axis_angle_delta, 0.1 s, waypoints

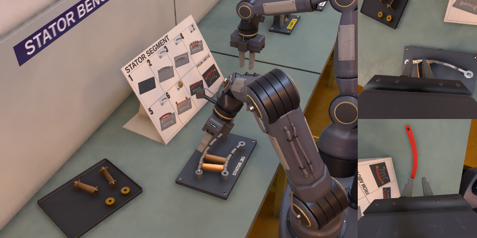R 441 -319 150, 0 0 -100, -100 8 0, 24. L 430 84 104, 38 31 -87, 7 -95 -31, 24. Base. Camera -8 985 1039, 38 -67 -64, -89 -45 -6

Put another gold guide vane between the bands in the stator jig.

right position: 0.0 0.1 0.0; rotation: 0.89 -0.20 -0.40 0.4
left position: 7.7 6.2 0.4; rotation: 0.59 -0.36 0.72 0.8
base: 0.1 0.1 0.0
